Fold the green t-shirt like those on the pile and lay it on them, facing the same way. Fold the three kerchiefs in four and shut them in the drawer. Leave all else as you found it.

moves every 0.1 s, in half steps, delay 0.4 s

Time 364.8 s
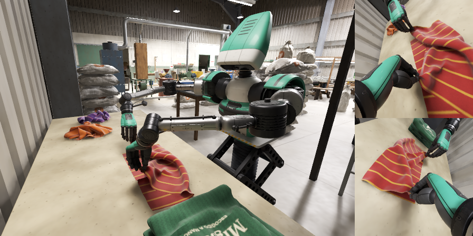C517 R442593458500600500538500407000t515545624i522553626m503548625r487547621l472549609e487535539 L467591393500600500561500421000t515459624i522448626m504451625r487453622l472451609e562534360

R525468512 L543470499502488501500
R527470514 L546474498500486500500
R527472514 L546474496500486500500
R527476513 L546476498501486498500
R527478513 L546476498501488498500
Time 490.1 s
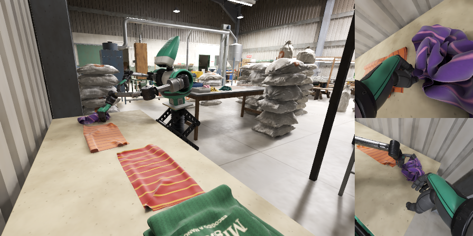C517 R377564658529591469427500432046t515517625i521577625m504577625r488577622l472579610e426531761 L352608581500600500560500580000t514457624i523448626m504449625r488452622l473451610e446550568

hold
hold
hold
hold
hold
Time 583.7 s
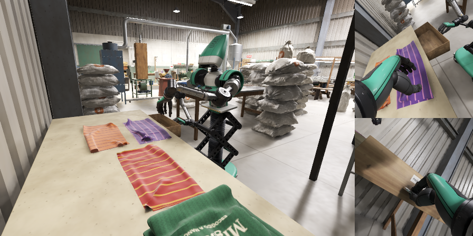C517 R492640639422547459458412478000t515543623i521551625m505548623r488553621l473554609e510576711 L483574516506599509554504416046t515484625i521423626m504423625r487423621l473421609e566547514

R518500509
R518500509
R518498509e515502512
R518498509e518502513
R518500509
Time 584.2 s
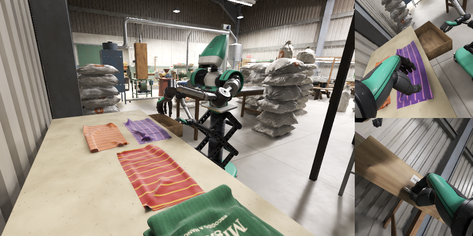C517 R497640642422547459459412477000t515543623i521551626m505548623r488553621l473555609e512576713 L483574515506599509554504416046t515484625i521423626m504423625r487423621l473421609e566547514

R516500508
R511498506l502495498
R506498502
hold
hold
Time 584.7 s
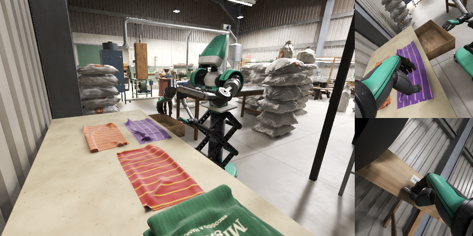C517 R501640644422547459459412478000t515543623i521551626m505548623r488553621l473555609e515577715 L483574515506599509554504416046t515484625i521423626m504423625r487423621l473421609e566547514

R509500505
R516500508e512502509
R520500510e515504512
R518500509e515502512
R518500509e514502509
R520500510e514500509
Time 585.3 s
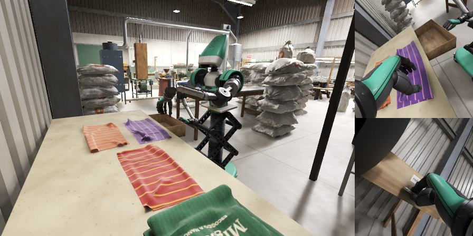C517 R503640645422547459459412477000t515543623i521551626m505548623r488553621l473555609e516577716 L483574515506599509554504416046t515484625i521423626m504423625r487423621l473421609e566547514

R520500510e514502509
R518500509e514502509
R518500509e514500508
R518500509e514500508
R512500507
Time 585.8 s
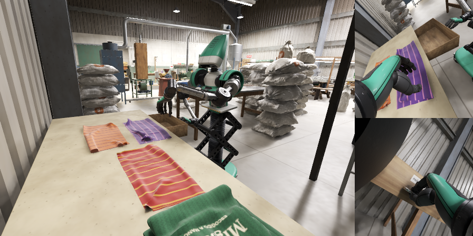C517 R507640647422547459459412477000t515543623i521551626m505548623r488553621l472555609e520578719 L483574515506599509554504416046t515484625i521423626m504423625r487423621l473421609e566547514

hold
hold
Rt503531483l501495498
R502500501
R507500503
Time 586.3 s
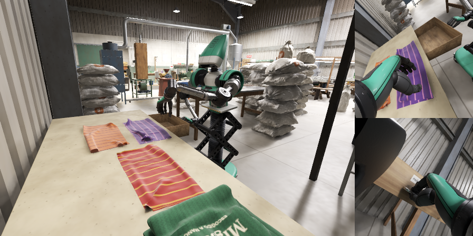C517 R510640649422547459459412478000t515543623i521551626m505548623r488553621l473555609e523578720 L483574515506599509554504416046t515484625i521423626m504423625r487423621l473421609e566547514

R514500508
R520500510
R520500510e514502508
R520500510e517500511
R520500510e516500508
R518500509e514500508
R518500509e516500508
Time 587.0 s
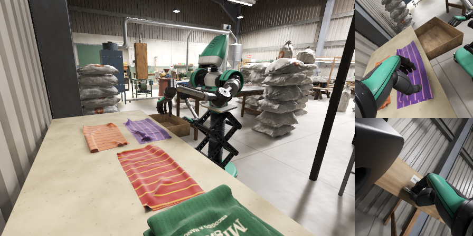C517 R512640650422547459459412477000t515543623i521551626m505548623r488553621l472555609e523578720 L483574515506599509554504416046t515484625i521423626m504423625r487423621l473421609e566547514

R518500509e516500508
R518500509e514500508
R512500507
hold
hold
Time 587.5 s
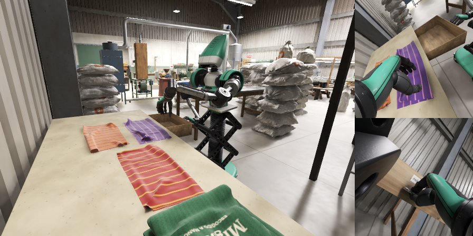C517 R517640653422547459459412477000t515543623i521551626m505548623r488553621l472555609e528578723 L483574515506599509554504416046t515484625i521423626m504423625r487423621l473421609e566547514

hold
R504500501t501516493i499490496m500497498r500499499l501497499 Lt500505500i500495500m500495500r500494500l500495500
R505500504t500499500i500499500m500499500r500499500l500499500 Lt500511500i500489500m500489500r500489500l500489500
Ri500501500m500501500r500501500l500501500 Lt500511500i500489500m500489500r500488500l500489499
Rt500499500i500501500m500502500r500502500l500502500 Lr500493500
R502500501500500500500t499499499i500501499m500503499r500503500l500502500
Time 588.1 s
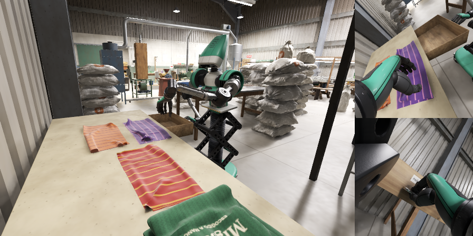C517 R519640654422547459459412477000t515543623i521551626m505548623r488553621l472555609e530578723 L483574515506599509554504416047t515484625i521422626m504422625r487422621l473420609e566547514

Rt500498500i500504500m500503500r500503500l500502500
R501502503t500490500i500511499m500510501r500508500l500509500
R503502503t500483501i500518497m499515501r500509500l500513500
R510494512t500483501i500520497m499517501r500513500e510494508
R519486522t500490501i500511499m499512501r500510500l500510500e516486519
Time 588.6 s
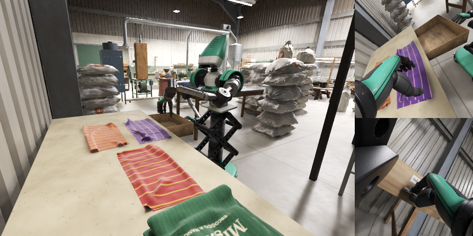C517 R520640654422547458458412478000t515540623i521554627m506551623r488555621l472557609e530578724 L483574515506599509554504416069t515495625i521411626m504411625r487411621l473411609e566547514

R525476531i500503501r500508500e518478526
R523466535i500498501e514470531
R512442530 L502498507
R502422524 L503500514
R497408518 L505502521
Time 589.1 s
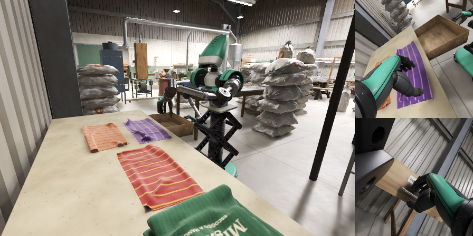C517 R523637658422547459458412478036t515521625i521574625m504571625r488571621l472573609e533575727 L483574516506599509554504416069t515495625i521411626m504411625r487411621l473411609e566547514

R496404516 L507504526
R495420513 L509504531
R491444507500500500500 L509504533
R477464498501500496500 L508506535
R458478486502500494500 L509504538
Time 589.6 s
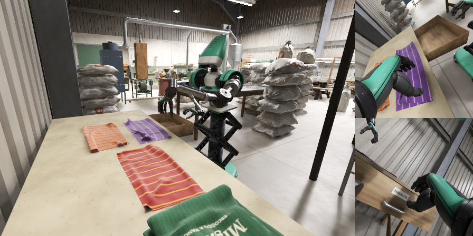C517 R524616665422548459458412477036t515521625i521572626m504572625r488573621l472575609e528559736 L484575520506599509554504416069t515495625i521411626m504411625r487411621l473411609e569550513

R437486474503500493500 L510504542
R420488463505500491500 L509504544
R409490457505500491500 L511506545
R404490453505500493500 L510506547
R404488453505500493500 L509504548
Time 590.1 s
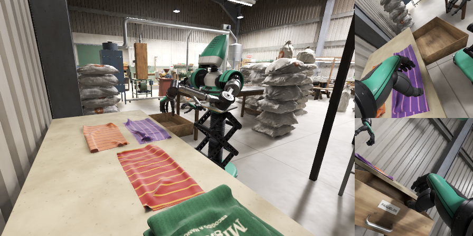C517 R518608664424551460455414476036t515521625i521572626m504572625r488573621l472575609e524550737 L487576529506599509554504416069t515495625i521411626m504411625r487411621l473411609e572553513

R410488455505500491500 L509504548
R422488462506494489500 L509506544
R434486466509488488500 L508506541499502502500
R441484469511484489500 L509504544e507502498
R445484471513480488500 L509504544499502504500
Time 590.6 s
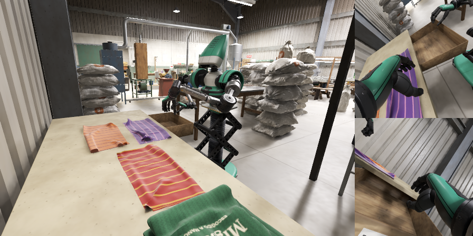C517 R490605651429560462448420472036t515521625i521572626m504572625r488573621l472575609e518540736 L490577543506599509554504416069t515495625i521411626m504411625r487411621l473411609e575557513

R446482473513476488500m500501500 L508504541499502504500
R449482472513476488500 L507506543497504503500
R450484473514476486500 L507506543497504503500
R452484475514476486500 L508504541499504504500
R454482474513476488500 L506504541499502504500
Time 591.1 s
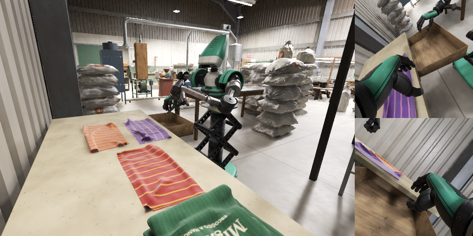C517 R475602642443571458445429455036t515521625i521572626m504572625r488573621l472575609e516528736 L492579554504600507552504415069t515495625i521411626m504411625r487411621l473411609e577559513

R456482475513476488500 L506504541497502503500
R460482476513476488500 L507504539497504503500
R463482479513478488500 L508504535
R470486482512482490500 L505504527499502502500
R482490487509486493500 L503502520499502502500
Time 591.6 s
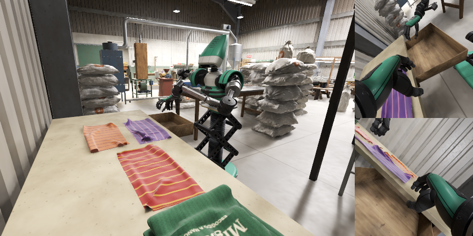C517 R463598634462582457450443435036t515521625i521572626m504573625r488573621l472575609e516523736 L494581566501600504550503413069t515495625i521411626m504411625r487411621l473411609e576561514

R485490490507486494500 L504502517499502502500
R483488487508484495500 L506502517
R482488485510482497500 L505502521499500502500
R482488480509478499500 L504502523
R480486480511474500500e468482473 L504502523
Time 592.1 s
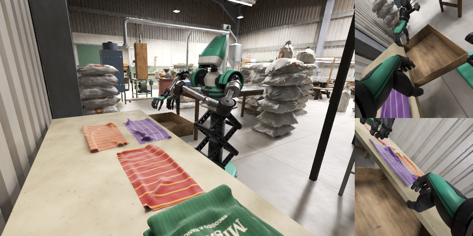C517 R456595630477589460458454422036t515521625i521572626m504573625r488573621l472575609e513525734 L495581573499600503547503412069t515495625i521411626m504411625r487411621l473411609e575562515

R480486480513474501500 L504502523
R481486478513474501500 L506502524
R483488478513474501500 L506502524
R483486478513472501500 L506502524
R484486481513472501500 L504502523
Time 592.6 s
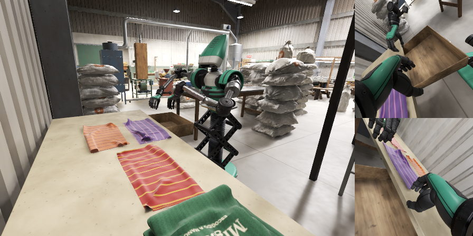C517 R451592626487593466475464410036t515521625i521572626m504573625r488573621l472575609e504519726 L496582579499600502547503412069t515495625i521411626m504411625r487411621l473411609e574563517

R486488480513474501500 L504502523
R486488480513474501500 L505502521
R488488481513474501500 L506502519
R490488481513474501500 L506502519
R493490480513474501500 L504502519
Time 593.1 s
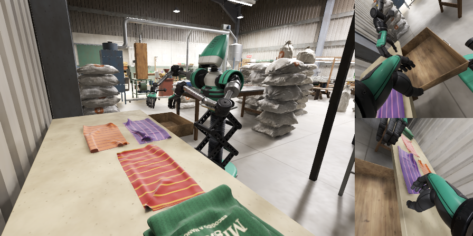C517 R447589621494596474497474403036t515521625i521572626m504573625r488573621l472575609e497514717 L497583585499600502547503412069t515495625i521411626m504411625r487411621l473411609e573564518

R494490481513472501500 L504502517
R496490481513472501500 L505500515
R498490482513474501500 L503500514
R501490485511476500500 L502500511
R502492488511480500500 L503500510
